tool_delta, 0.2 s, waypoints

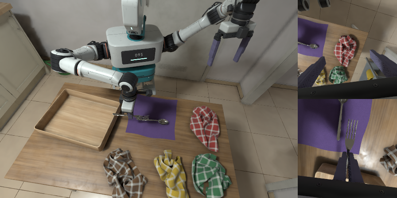R -54 694 401, -1 100 0, -12 0 -99, 6. L 368 431 552, 4 99 -15, 97 0 26, 128. Base. Camera 800, 5 80 59, 100 -6 0

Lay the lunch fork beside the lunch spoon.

R535488508500501500498 L500500500 B500500500
